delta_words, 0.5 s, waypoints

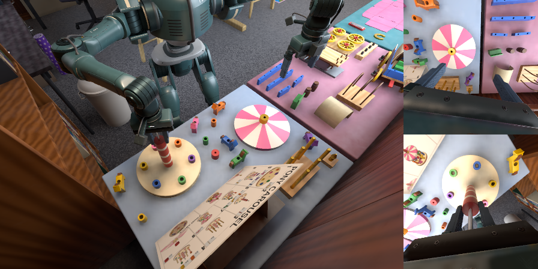R -153 550 353, 0 100 0, -99 0 -11, 35. L 317 474 587, 0 100 0, 91 0 41, 110. Base. Camera 750, -3 83 56, 100 3 0

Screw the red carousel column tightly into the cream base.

R right 2 up 1 near 1 cw 65 close 35 L right 0 B500500500
